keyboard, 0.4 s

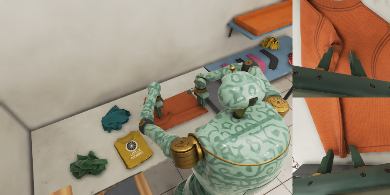R 330 1081 853, 12 96 -25, -40 28 88, 40. L 19 1081 794, 11 96 -25, -40 27 88, 40. Base. Camera 1914, -5 75 66, 100 6 0

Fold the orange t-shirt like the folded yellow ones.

R> a13 r9 w28 i8 j4 x3 L> a11 w23 i8 j4 x3
